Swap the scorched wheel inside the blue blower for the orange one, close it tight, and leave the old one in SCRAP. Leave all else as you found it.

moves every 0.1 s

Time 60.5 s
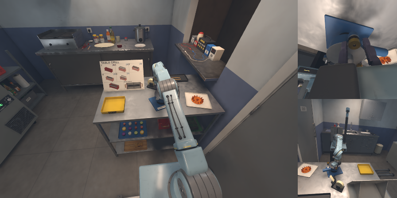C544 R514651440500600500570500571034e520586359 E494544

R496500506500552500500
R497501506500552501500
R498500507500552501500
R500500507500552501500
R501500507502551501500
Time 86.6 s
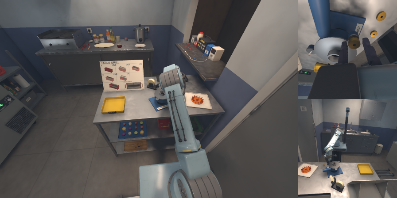C544 R542651426500600500565500424034e522569352 E494544

R507500503500557501500
R507500502500557500500
R508501500500558500500
R508501499500557500500
R507500497500557501500
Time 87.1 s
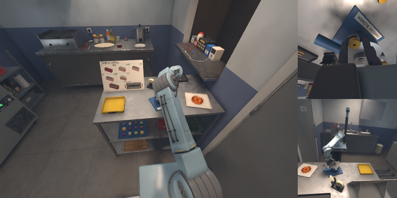C544 R546651426500600500461500408034e515577354 E494544

R506500495500557501500
R505500494500558500500e484514501
R504501493500558500500e482516501
R502501493500557500500
R501500492500557500500
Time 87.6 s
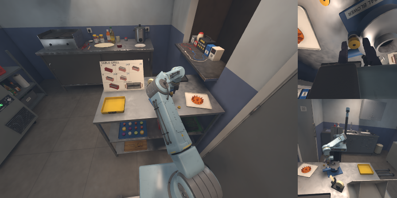C544 R548651423500600500400500493034e506584355 E494544

R499500493500547500500
R498500495500535500485
R498500498500521500500
R497501501
hold
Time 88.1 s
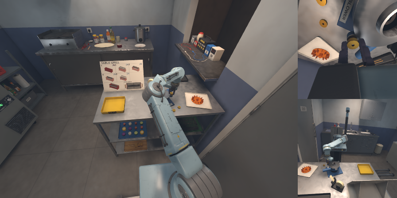C544 R547651421500600500411500547025e502588355 E494544

hold
R500500501500490500500
R501500503500476500493
R501500504500462500504
R500500505500451500500e513488501
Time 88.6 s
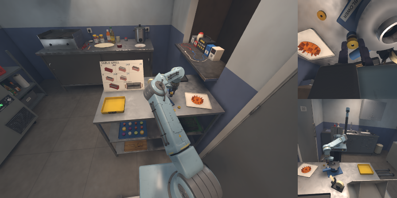C544 R547651422500600500401500514024e504585355 E494544

R499500506500446500500e514487500
R498500506500444500500e515487500
R497500505500444500500
R496500505500443500500
R495499504500443500500
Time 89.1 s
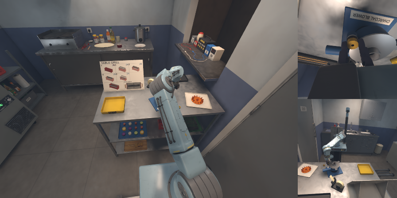C544 R546651425500600500438500421024e512578354 E494544

R495499503500444500500
R494499501500445500500
R494499500501445500500
R494499499501443500500
R495499498501444499500e509489497
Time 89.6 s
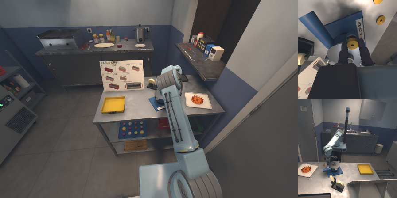C544 R543651425499600500540500408024e520571353 E494544

R495499497501444499500
R496499496500445500500
R497499495500445500500
R498498495500443500500
R500498495500444500500
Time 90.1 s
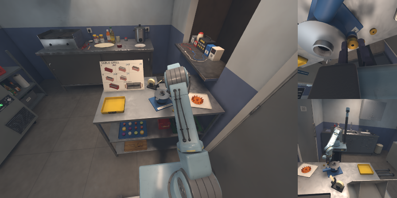C544 R541651423500600500600500490024e527565350 E494544

R501498495501445500500
R502498495501445499500
R503498496501444499500
R504498496501444500500
R505498497501445500500
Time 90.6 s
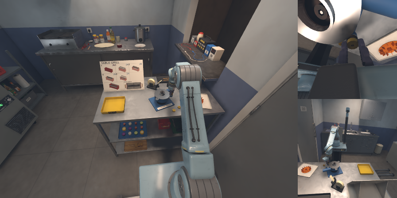C544 R543651420500600500557500582024e538560348 E494544

R505498498501444499500e516497498
R506498500501444499500e516499499
R506498501501444500500e519500499
R506498502501443500500
R505498503501446500500
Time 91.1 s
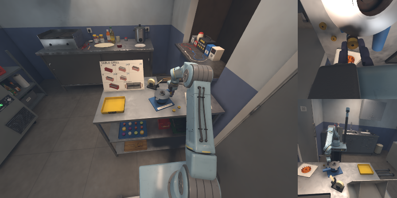C544 R546651420500600500455500590024e548560348 E494544

R504497504500446500500
R503497504500452500500
R502498503501462500500
R502502502500475500500
R501501501500489500500
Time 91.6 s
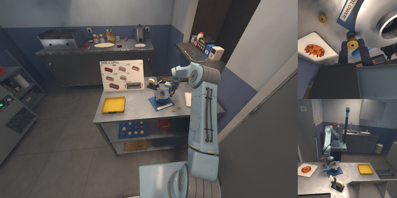C544 R547650422500600500405500531024e556563348 E494544

hold
hold
R500499500500502500500
R500490500500507500500
R500480500500514500500
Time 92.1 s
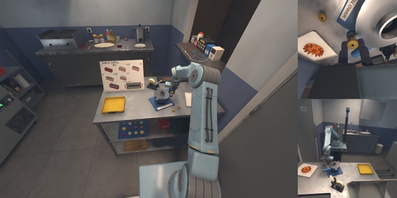C544 R547648421500600500406500533024e555562348 E494544

R504479500500521500500
R508485501500527500500
R516493502500537500500
R521502502500545500500
R520511501500549501500
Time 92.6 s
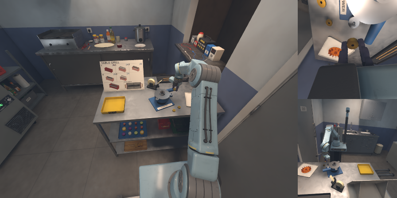C544 R554642422500600500441500581024e554560347 E494544

R516517501500551501500
R512519501500552500500
R509518501500551500500
R508519501500551500500
R508521501500551500500
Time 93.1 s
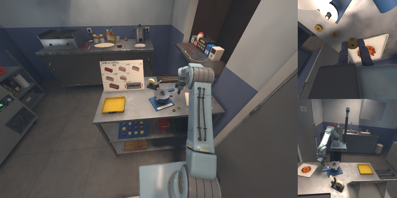C544 R560652423500600500535500594024e551564350 E494544

R507524501500551500500
R507524501500551500500
R508524501500552500500
R508525501500552500500
R507524500500549501500
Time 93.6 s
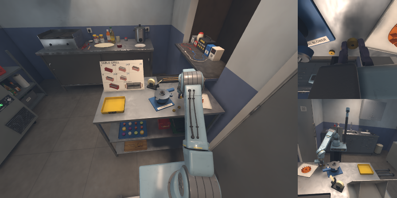C544 R565666423500600500597500523024e546573355 E494544

R505522500500543500500
R504521500500528500500
R501521501500511500500
R502516500
R501509500
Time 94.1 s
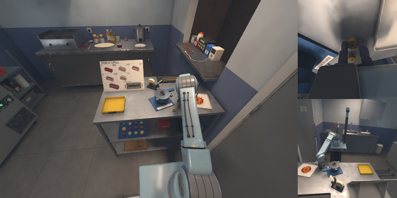C544 R567677423500600500598500479024e544581359 E494544

R500503500
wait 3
R500502500
R500503500
R500500500
hold
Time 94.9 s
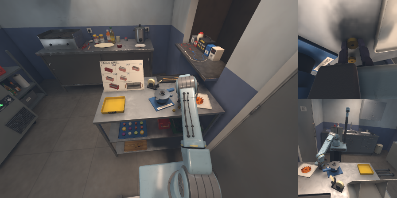C544 R567678424500600500598500480024e544581359 E494544

hold
hold
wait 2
R500500500500500500510
hold
hold
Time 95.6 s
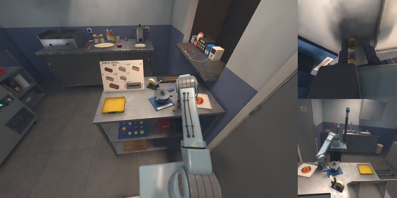C544 R567678424500600500598500480034e544581359 E494544

hold
R500499500
R498487500
R496472500500500500505
R490459499500491500500
R483453498500480500510
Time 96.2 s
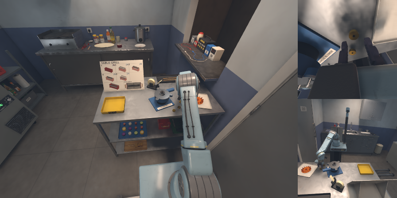C544 R564667423500600500599500485039e542575356 E494544

R478449498500474500500
R476450497500472500506
R471455497500471500500
R465462496500471500505
R456477496500471500500
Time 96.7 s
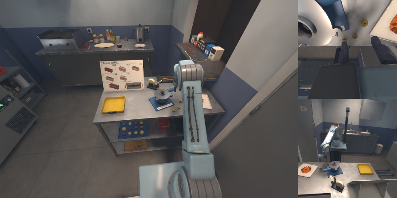C544 R549642422500600500593500537056e538559347 E494544

R448492495500472500505
R445499495500473500500
R446501495500474500500
R461506496500481500500
R478512498500489500500
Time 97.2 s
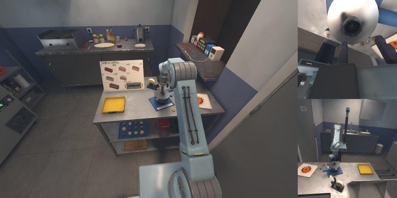C544 R523640419500600500565500576061e529556345 E494544

R491511500500495500500
hold
hold
hold
hold
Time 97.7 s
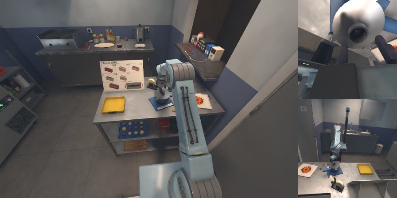C544 R520643419500600500562500579061e527557345 E494544

R500509499
R499518499
R499521500
R500517501500499500484
R501510501
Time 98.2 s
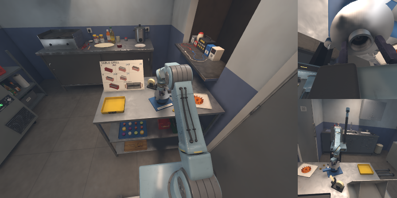C544 R520652419500600500561500579058e527560348 E494544

R502503503500500500500
hold
hold
hold
R500491500500500500492
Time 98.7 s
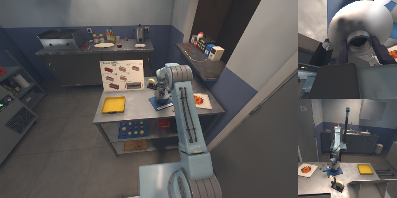C544 R521652420500600500561500579051e527561348 E494544

R500482500
R500477500
R498478499
R490482496500501500500
R479484492500503500500
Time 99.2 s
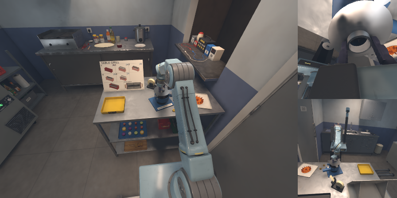C544 R518641418499600500563500578051e527557345 E494544

R466488487500504499500
R457491483500505500500e472490486
R454493482500506500500e472492486
R453496482500506500500
R454504482500506500500
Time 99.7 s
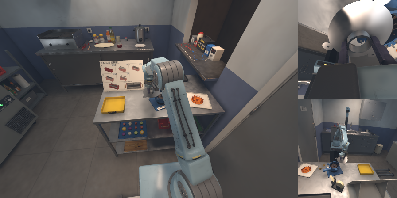C544 R494638409500600500571500571051e514552338 E494544

R458514484500506500500
R468529488500507500500
R479541492500507500500
R486549495500507500500
R489549496500506500500
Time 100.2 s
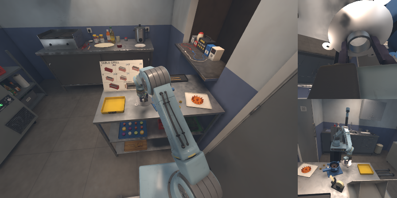C544 R480658404500600500579500561051e503559339 E494544

R491546497500505500500
R493541497501505500500
R496532498
R499522499500501500500
R500514500
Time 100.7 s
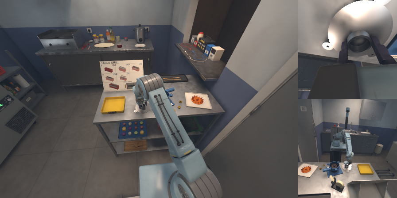C544 R477676403500600500582500557051e498570345 E494544

R500508500
R500502500
hold
hold
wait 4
R500500500500500500510
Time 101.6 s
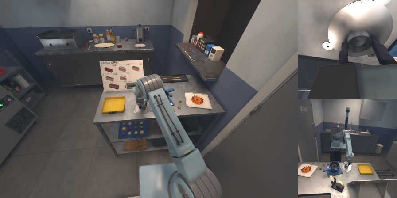C544 R477677403500600500582500557051e498572346 E494544

hold
hold
hold
R499495500
R498484499
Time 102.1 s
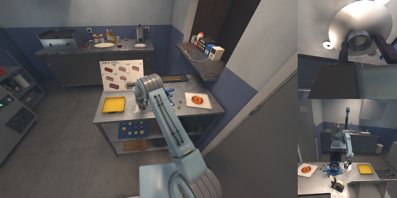C544 R477676403500600500582500557061e498571345 E494544

R502473501501499500495
R514466505501497501500
R524463510501495501490
R529463512501493501500
R530465513502493501494
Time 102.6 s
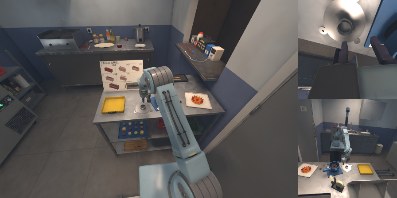C544 R487657407498600502577500564049e506560342 E494544

R534466515502493502500
R535470515502493502494
R537476516502492502500
R540482517502492502495
R544490519501493501500
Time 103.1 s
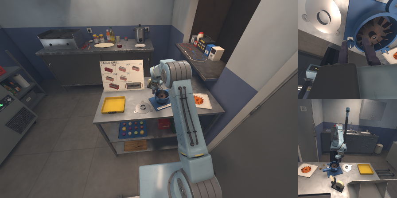C544 R508643416494600505567500574034e522554342 E494544

R542498518501494501496
R535504515501494502500
R527509511501496501500
R513515506501498500500
R503516502
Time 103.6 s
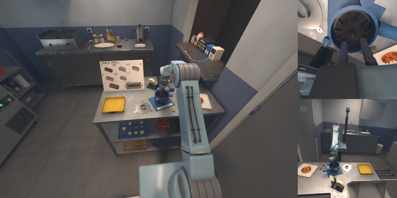C544 R522648422492599506561500579029e533558347 E494544

R500509500
hold
hold
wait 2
R500511500
R500523500
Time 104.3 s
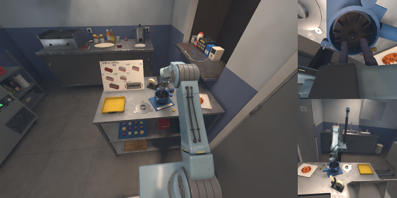C544 R522651422492599507561500579029e533560348 E494544

R500526500
R501520500500500501484
R501512501
R502504503
hold
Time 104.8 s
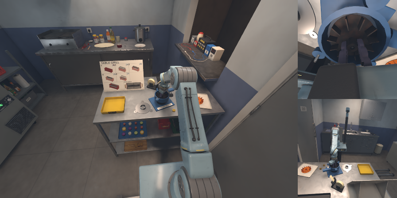C544 R523660423491599506561500579022e534564351 E494544

hold
hold
R500489501
R500477501
R500469500
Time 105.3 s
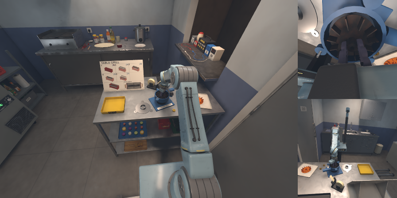C544 R523655423491599506561501579021e534562350 E494544

R498470500
R488475499
R476480497
R461487494
R450493492
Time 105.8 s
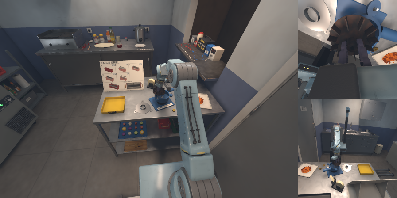C544 R513643421491599507561500579021e529556345 E494544

R446496491
R445496492
R446496492e467504494
R445498492
R446502491
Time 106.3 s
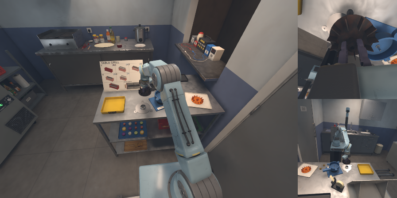C544 R483641417492599506561500579021e512558342 E494544

R447505492
R446511492
R448516492
R448520492
R448521493
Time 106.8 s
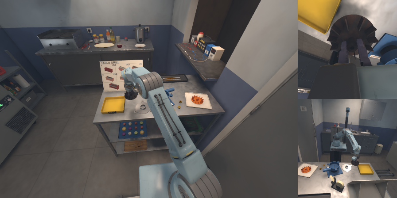C544 R454647412492599506561500579021e495568342 E494544

R450521493
R450522492
R451522493
R452523493
R463526495
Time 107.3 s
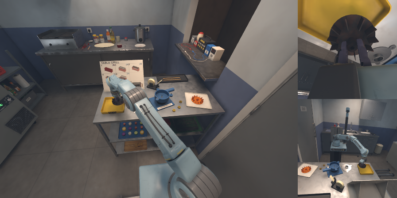C544 R426660408492599506561500579021e479589342 E494544

R476530496
R489531499
R497530500
R500521500
R501511500
